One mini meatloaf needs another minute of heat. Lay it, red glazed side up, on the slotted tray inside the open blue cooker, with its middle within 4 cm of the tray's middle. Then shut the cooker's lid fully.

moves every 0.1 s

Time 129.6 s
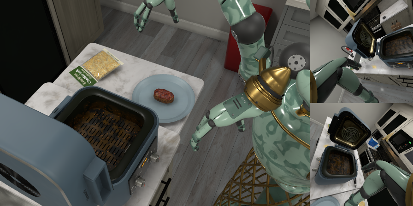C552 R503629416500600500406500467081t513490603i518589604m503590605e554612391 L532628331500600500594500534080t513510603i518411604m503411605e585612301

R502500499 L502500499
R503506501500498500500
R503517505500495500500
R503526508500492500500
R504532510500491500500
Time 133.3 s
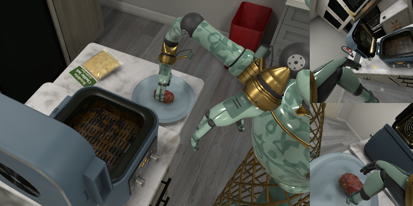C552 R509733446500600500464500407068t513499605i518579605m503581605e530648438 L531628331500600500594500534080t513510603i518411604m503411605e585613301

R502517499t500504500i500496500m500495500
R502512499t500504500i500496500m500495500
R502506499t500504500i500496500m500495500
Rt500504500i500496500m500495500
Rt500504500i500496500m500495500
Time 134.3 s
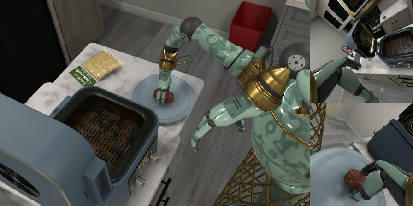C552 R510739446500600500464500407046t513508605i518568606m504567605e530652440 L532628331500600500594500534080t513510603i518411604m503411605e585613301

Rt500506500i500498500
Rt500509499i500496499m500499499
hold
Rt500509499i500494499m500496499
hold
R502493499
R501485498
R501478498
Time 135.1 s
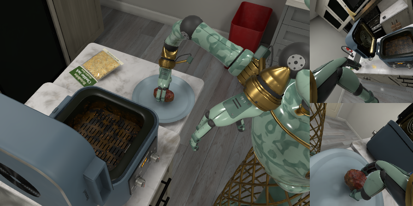C552 R509736446500600500464500407044t513511604i518567605m504567605e530650439 L531628331500600500594500534080t513510603i518411604m503411605e585613301

R501473498
R500468496e498481487
R499464494
R498465493
R497468492
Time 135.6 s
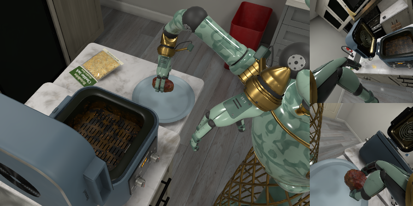C552 R508718444499600500464500407044t513511604i518567605m504567605e531637432 L532628331500600500594500534080t513510603i518411604m503411605e585612300

R497472492
R497478493
R499488496
hold
hold
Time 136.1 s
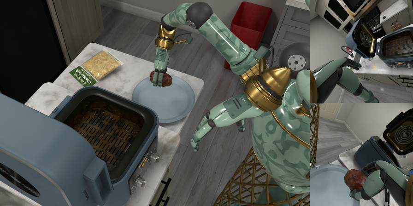C552 R506709442500600500464500407044t513511604i518567605m504567605e532631428 L532628331500600500594500534080t513510603i518411604m503411605e585612301

hold
R502499499
hold
R500494496 L500502497501499501500
R497485492500501500500e498496490 L496504495504497503500
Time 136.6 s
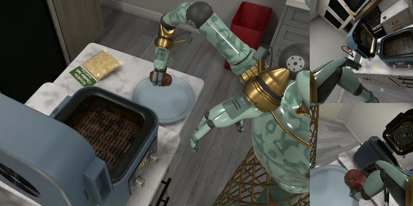C552 R506707441500600500464500407044t513511604i518567605m504567605e532630428 L531629331499600501594500535080t513510603i518411604m503411605e585612300

R493477487500503500500 L492506493506495505500
R490472482500503500500 L489508491507494506500
R487470478500503500500 L487509490508493508500
R483469473500504500500 L485510489510492509500
R479469468500505500500 L483511489511492509500
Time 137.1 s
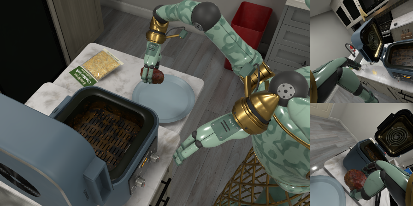C552 R497691429500600501457501410044t513511604i518567605m504567605e535623416 L522633326484597516588506547080t513510603i518411604m503411605e585615293

R477471464499505500500t501508500e499495471 L481512489511491510500
R475474462499505501500e498499472 L481512488511490510500
R473478461500505501500e498502475 L481512488511490510500
R472481459500504501500e496505477 L482512489511491510500
R472484458499504500500e494508479 L482513489511491510500
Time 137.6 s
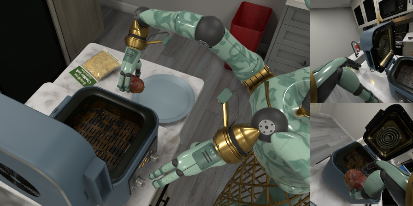C552 R482678407500600501449501414044t513511605i518567605m504567605e535622400 L509640320462587531576510564080t513510603i518411604m503411605e585620286

R472487458499505501500e491511481 L482513489511491511500
R471492457499505501500 L482512489511490511500
R471499457499505501500 L482512489511490510500
R471507458500505501500 L482513489511491510500
R475517463500504501500 L482513489511491510500
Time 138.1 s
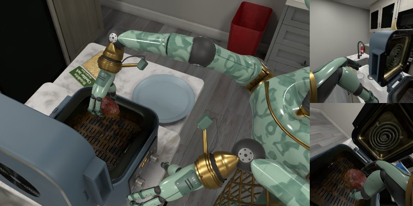C552 R465678383501600501442501419044t513511605i518567605m504567605e529629391 L497647314440570540561508579080t513510603i518411604m503411605e582625281

R481528472 L482512490511491509500
R488535483 L484511492510491509500
R495536493 L486510493509492508500
R500532499e491520497 L489509495508494507500
R502527501 L492507496506495506500
